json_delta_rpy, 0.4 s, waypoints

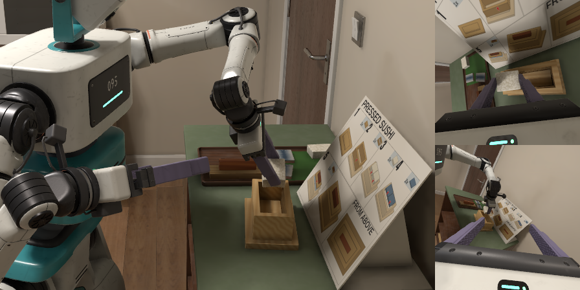R 356 -251 1150, 50 86 -14, 82 -41 40, 128. L 458 184 972, 30 48 -82, 22 -87 -44, 63. Base. Camera 655 -1166 1605, -22 89 -39, 97 25 3

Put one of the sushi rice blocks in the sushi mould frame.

{"right": {"position": {"x": -0.5, "y": 0.1, "z": 0.4}}, "left": {"position": {"x": -2.4, "y": -6.8, "z": -2.0}, "rotation": {"roll": -0.4, "pitch": 0.2, "yaw": -0.1}, "grip": 0.48}, "base": {"forward": -0.1, "left": 0.0, "turn_left": 0.0}}
